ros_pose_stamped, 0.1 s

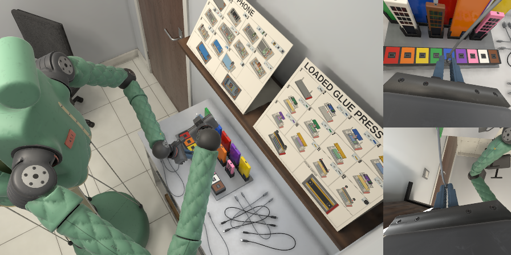R 647 59 508, -7 84 -54, -84 -35 -42, 6. L 609 106 110, 71 17 -69, 22 -98 -1, 15. Base. Camera 578 -699 1625, 3 54 -84, 100 -9 -3
right_pose: {position: {x: 0.6472, y: 0.0590, z: 0.5085}, orientation: {x: -0.779, y: 0.407, z: 0.257, w: 0.402}}
right_gripper: {position: 0.0058}
left_pose: {position: {x: 0.6093, y: 0.1055, z: 0.1100}, orientation: {x: -0.913, y: -0.099, z: -0.393, w: 0.050}}
left_gripper: {position: 0.0148}
base: {forward: 0.0000, left: 0.0000, turn_left: 0.000}

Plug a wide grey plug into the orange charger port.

right_pose: {position: {x: 0.6636, y: 0.0663, z: 0.4747}, orientation: {x: -0.849, y: 0.261, z: 0.176, w: 0.424}}
right_gripper: {position: 0.0000}
left_pose: {position: {x: 0.6014, y: 0.1721, z: 0.1229}, orientation: {x: -0.908, y: -0.151, z: -0.385, w: 0.066}}
left_gripper: {position: 0.0000}
base: {forward: 0.0000, left: -0.0001, turn_left: 0.000}
